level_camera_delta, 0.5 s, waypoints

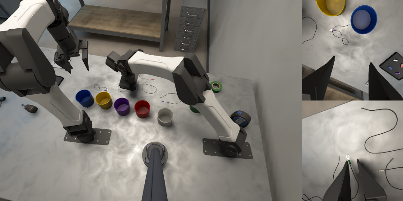R -99 606 496, -8 94 34, 97 15 -21, 20. L -318 482 429, 0 100 4, -98 1 -18, 75. Camera 628, 0 87 50, 100 0 0

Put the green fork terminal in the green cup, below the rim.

R499504501501500501500 L500500500500500500500
